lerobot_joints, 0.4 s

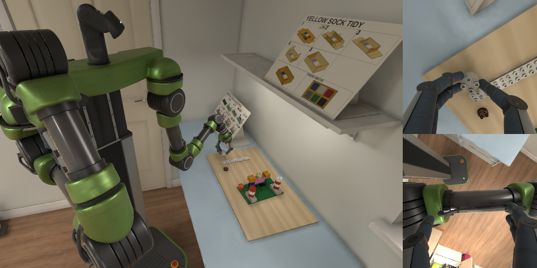R joints 3 79 131 2 110 -2, 248 -232 1394, 0 0 -100, 100 0 0, 126, tips 0 -75 146, 12 74 147, -12 74 147. L joints 96 7 105 39 -97 115, 108 658 836, 0 0 -100, 94 35 0, 25, tips 0 23 145, 12 -19 147, -12 -19 147. Torso joints 595. Base. Camera 726 -324 1699, -54 65 -54, 76 65 2
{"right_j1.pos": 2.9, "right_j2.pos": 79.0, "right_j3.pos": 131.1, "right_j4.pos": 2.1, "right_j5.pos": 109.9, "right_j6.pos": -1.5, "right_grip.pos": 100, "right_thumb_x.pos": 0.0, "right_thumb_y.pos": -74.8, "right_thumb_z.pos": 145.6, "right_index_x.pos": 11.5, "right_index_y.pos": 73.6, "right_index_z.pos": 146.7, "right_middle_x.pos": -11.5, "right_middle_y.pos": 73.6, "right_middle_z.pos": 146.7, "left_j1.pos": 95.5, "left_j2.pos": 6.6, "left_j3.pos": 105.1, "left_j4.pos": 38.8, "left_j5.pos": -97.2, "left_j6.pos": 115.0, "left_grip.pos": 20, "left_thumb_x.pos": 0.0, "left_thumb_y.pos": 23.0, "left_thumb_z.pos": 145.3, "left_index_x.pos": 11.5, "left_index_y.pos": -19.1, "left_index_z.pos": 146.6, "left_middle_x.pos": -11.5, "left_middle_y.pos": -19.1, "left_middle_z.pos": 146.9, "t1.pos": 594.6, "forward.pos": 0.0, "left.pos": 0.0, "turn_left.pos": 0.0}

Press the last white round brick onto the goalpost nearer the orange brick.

{"right_j1.pos": 2.9, "right_j2.pos": 79.0, "right_j3.pos": 131.1, "right_j4.pos": 2.0, "right_j5.pos": 109.9, "right_j6.pos": -1.5, "right_grip.pos": 100, "right_thumb_x.pos": 0.0, "right_thumb_y.pos": -74.8, "right_thumb_z.pos": 145.6, "right_index_x.pos": 11.5, "right_index_y.pos": 73.6, "right_index_z.pos": 146.8, "right_middle_x.pos": -11.5, "right_middle_y.pos": 73.6, "right_middle_z.pos": 146.8, "left_j1.pos": 82.4, "left_j2.pos": 3.4, "left_j3.pos": 119.6, "left_j4.pos": 36.8, "left_j5.pos": -102.3, "left_j6.pos": 127.7, "left_grip.pos": 6, "left_thumb_x.pos": 0.0, "left_thumb_y.pos": -5.0, "left_thumb_z.pos": 132.3, "left_index_x.pos": 11.5, "left_index_y.pos": 3.3, "left_index_z.pos": 137.2, "left_middle_x.pos": -11.5, "left_middle_y.pos": 3.3, "left_middle_z.pos": 137.5, "t1.pos": 594.6, "forward.pos": 0.0, "left.pos": 0.0, "turn_left.pos": 0.0}
